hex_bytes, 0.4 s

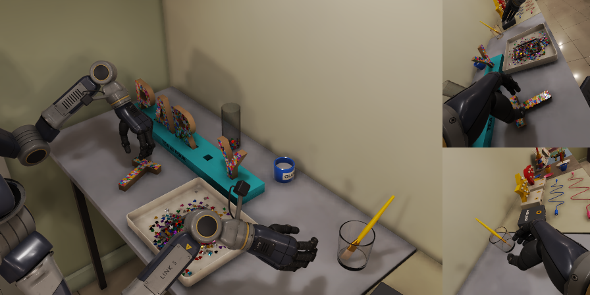R 159 807 756, 64 47 61, 68 4 -73, 32, tips 15 23 124, 21 71 125, 4 70 125, -12 71 122, -28 73 109. L -265 841 1125, -7 99 -13, -86 0 51, 38, tips 15 -21 124, 24 -73 125, 6 -73 125, -10 -40 66, -22 -39 59. Base. Camera 926, -1 59 80, 100 2 0

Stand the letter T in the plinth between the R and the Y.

800800800800800800A908008008008008008008008008008008008008008008007AF7EA9FA7F17E681E9AF800800800800800800800800800800800800800800800800800800
